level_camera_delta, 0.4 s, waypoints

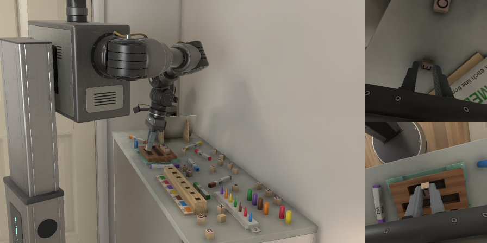R -123 543 1648, -23 97 -8, -33 0 94, 15. L -70 569 1983, 0 100 0, 71 -1 -70, 29. Base. Camera 597, 1 26 97, 100 -3 0

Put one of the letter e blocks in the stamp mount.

R501505501501500496493 L500506501500500500479 B500500500
